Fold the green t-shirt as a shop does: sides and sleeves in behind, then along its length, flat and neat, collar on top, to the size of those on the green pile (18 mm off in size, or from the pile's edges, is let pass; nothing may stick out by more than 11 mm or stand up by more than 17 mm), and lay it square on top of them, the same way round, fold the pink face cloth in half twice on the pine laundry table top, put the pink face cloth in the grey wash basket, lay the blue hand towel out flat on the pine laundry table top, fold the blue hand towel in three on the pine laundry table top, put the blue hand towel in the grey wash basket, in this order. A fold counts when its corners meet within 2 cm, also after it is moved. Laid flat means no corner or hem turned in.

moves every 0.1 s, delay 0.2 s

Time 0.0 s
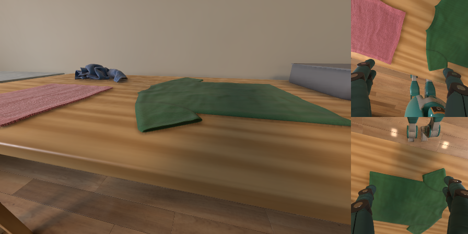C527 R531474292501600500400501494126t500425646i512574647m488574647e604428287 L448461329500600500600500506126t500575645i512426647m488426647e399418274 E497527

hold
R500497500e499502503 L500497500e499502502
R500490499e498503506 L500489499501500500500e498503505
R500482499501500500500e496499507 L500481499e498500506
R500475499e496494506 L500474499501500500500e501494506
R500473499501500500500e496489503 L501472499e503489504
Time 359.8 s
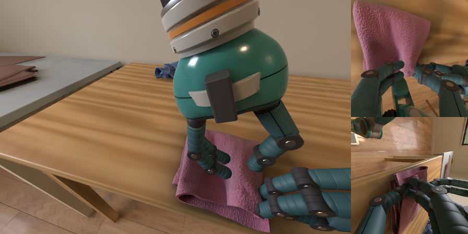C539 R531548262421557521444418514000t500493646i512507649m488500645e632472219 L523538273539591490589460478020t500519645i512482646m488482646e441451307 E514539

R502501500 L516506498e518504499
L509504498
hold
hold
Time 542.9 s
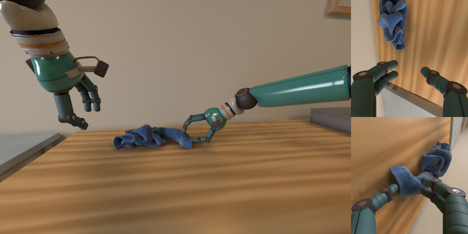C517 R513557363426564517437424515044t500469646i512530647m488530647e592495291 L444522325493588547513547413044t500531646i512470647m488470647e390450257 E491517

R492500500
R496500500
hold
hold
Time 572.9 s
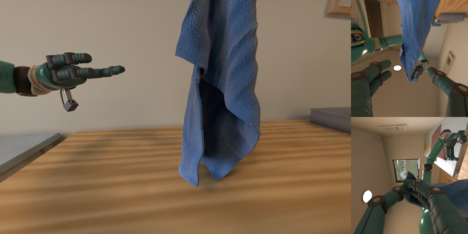C517 R522440317404497474497600499000t500492645i512497644m488507649e606492285 L462496319597488479521500598070t500544646i512457647m488457647e391483261 E491517

hold
hold
hold
hold
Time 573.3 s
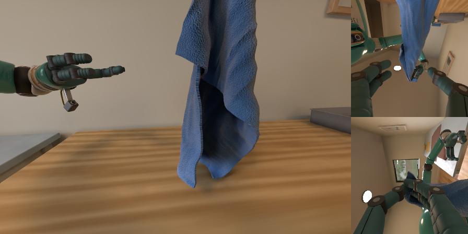C517 R522440317404497474497600499000t500492645i512497644m488507649e606492285 L462496319597488479521500598070t500544646i512457647m488457647e391483261 E491517

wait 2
L506500497501501499500t500493500i500507500m500507500
L513500493501502498500t500488500i500512500m500512500
L520499489502503497500t500488500i500512500m500512500
L525498487502504496500t500499500i500501500m500501500
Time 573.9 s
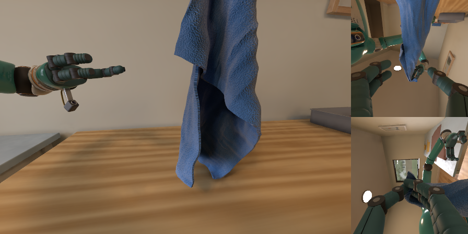C517 R522440317404497474497600499000t500492645i512497644m488507649e606492285 L464496318597487478522499597065t500541646i512460647m488460647e391483261 E491517

L528498486502505495500t500495499i500504499m500504499
L528499486503505495500t500496500i500504500m500504500
L528499486503505495500t500496499i500503499m500503499
L528499486502504495500t500495499i500505499m500505499
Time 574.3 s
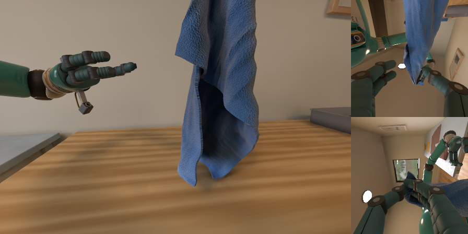C517 R522440317404497474497600499000t500492645i512497644m488507649e606492285 L475495312594482471528494596049t500533645i512467647m488467647e394486263 E491517

L528499486502504495500t500499500i500501500m500501500e510505507
L527498486502504496500t500497500i500503500m500503500
L522498489502504497500t500501501i500501501m500501501
L515499492502503497500t500498500i500502500m500502500
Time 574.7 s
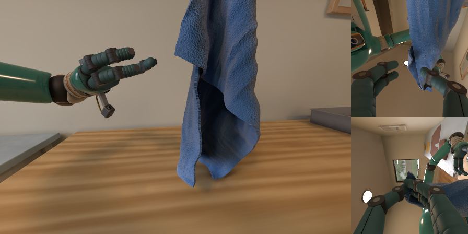C517 R522440317404497474497600499000t500492645i512497644m488507649e606492285 L487495306590476464534489593040t500529645i512471646m488471646e398489266 E491517

L508500496t500501500i500500501m500500501
L502500499
hold
hold
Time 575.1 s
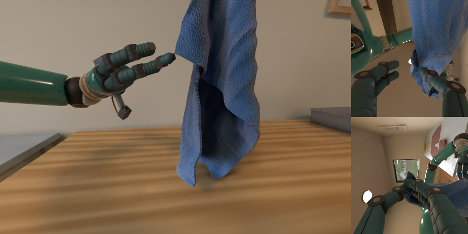C517 R522440317404497474497600499000t500492645i512497644m488507649e606492285 L493494303588474461537486592040t500529645i512472647m488472647e400490267 E491517

Li500500499
L501500499
L503499498m500500499
L505498496
L508497494
L509497493
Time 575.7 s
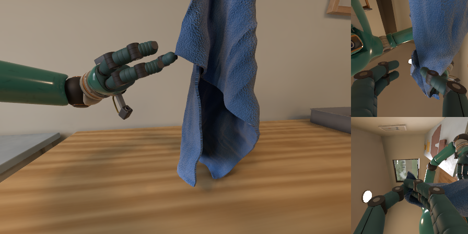C517 R522440317404497474497600499000t500492645i512497644m488507649e606492285 L494494302588474461537486592040t500529645i512472646m488472646e400490267 E491517

L509497493
L508497493
L508497492
L507497492
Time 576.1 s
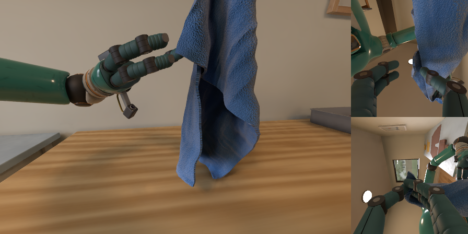C517 R522440317404496474497600499000t500492645i512497644m488507649e606492285 L499492299588474461537485592040t500529645i512472646m488472646e400490267 E491517

L506497494
L504498496
hold
hold
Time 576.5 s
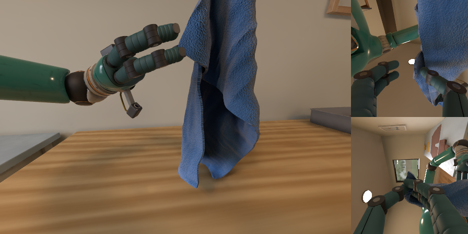C517 R522440317404496474497600499000t500492645i512497644m488507649e606492285 L501491296588474461537486592040t500529645i512472646m488472646e400490267 E491517

hold
Lt500496500i500504500m500504500
hold
Lt500496500i500504500m500504500
Lt500496500i500504500m500504500
Lt500496500i500504500m500504500
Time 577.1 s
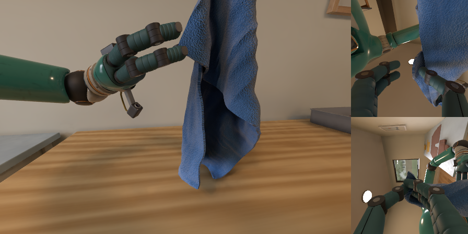C517 R522440317404496474497600499000t500492645i512497644m488507649e606492285 L501491296588474461537486592032t500525645i512476646m488476646e399490267 E491517

Lt500496500i500504500m500504500
Lt500496500i500504500m500504500
Lt500496500i500504500m500504500
Lt500496500i500504500m500504500
Lt500496500i500504500m500504500
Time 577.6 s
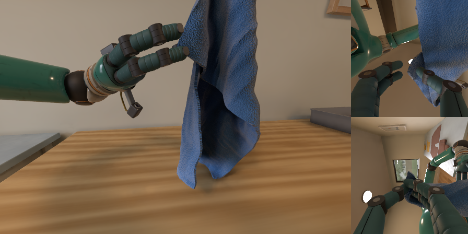C517 R522440317404497474497600499000t500492645i512497644m488507649e606492285 L501491296588474461537486592023t500520645i512480646m488480646e399490267 E491517

Lt500496500i500504500m500504500
Lt500496500i500504500m500504500
Lt500496500i500504500m500504500
Lt500496500i500504500m500504500
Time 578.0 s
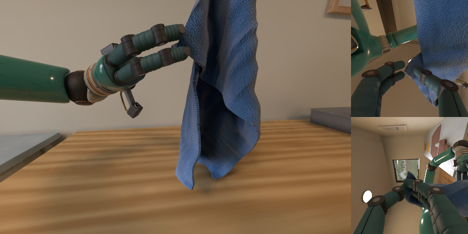C517 R522440317404497474497600499000t500492645i512497644m488507649e606492285 L501491296588474461537486592014t500516645i512485646m488485646e399490267 E491517

Lt500496500i500504500m500504500
Lt500496500i500504500m500504500
Lt500496500i500504500m500504500
Lt500496500i500504500m500504500
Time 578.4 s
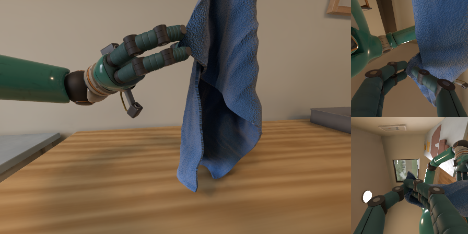C517 R522440317404497474497600499000t500492645i512497644m488507649e606492285 L501491296588474461537486592005t500511645i512489646m488489646e399490267 E491517

Lt500495500i500505500m500505500
Lt500495500i500505500m500505500
Lt500499499i500506499m500506499
Li500507499m500507499
Li500508499m500508499
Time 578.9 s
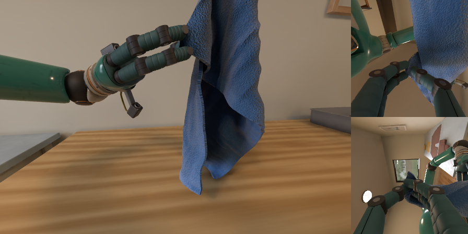C517 R522440317404497474497600499000t500492645i512497644m488507649e606492285 L501491296588474461537486592002t500511647i512492648m488492648e399490267 E491517

Lt500497499i500505499m500505499
Lt500490496i500505497m500506497
Lt500484494i500509495m500509495
L501500500t500481492i500512494m500512494
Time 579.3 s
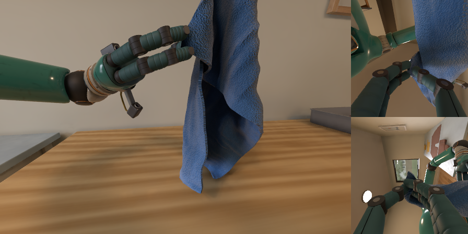C517 R522440317404497474497600499000t500492645i512497644m488507649e606492285 L501491296588474461537486592001t500512647i512494648m488494648e399490267 E491517

Li500512494
hold
L501500500
L501499501
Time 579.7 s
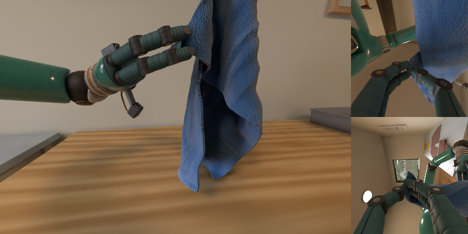C517 R522440317404496474497600499000t500492645i512497644m488507649e606492285 L501491296588474461537486592000t500511647i512494648m488494648e400490267 E491517

L501499502
L501500503
L501500503
L501499503
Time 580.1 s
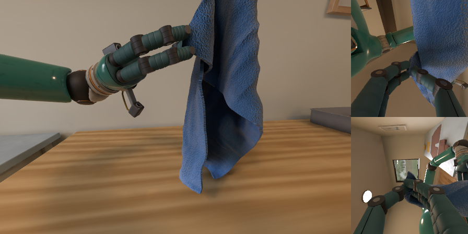C517 R522440317404497474497600499000t500492645i512497644m488507649e606492285 L502491297588474461537486592000t500511647i512494648m488494648e400490267 E491517

L502499503
hold
L501500502
L501499503
